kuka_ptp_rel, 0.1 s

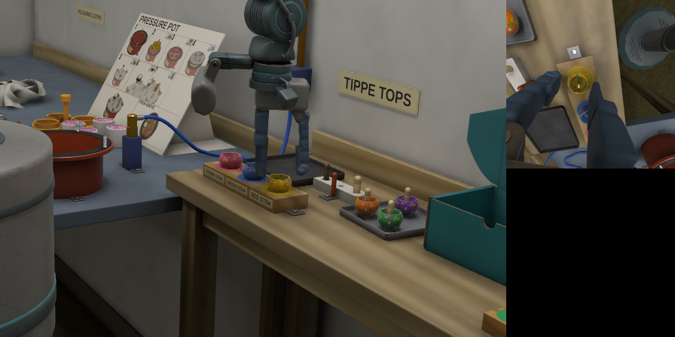R joints 20 40 110 0 30 -61, 517 -175 61, 0 1 -100, -65 76 0, 49. Torso joints 255. Camera -554 -955 442, 77 58 -28, 61 -79 5

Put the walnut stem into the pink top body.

PTP_REL {A1 -0.22, A2 0.50, A3 -2.19, A4 -0.03, A5 1.70, A6 0.25}
GRIP(21.8)
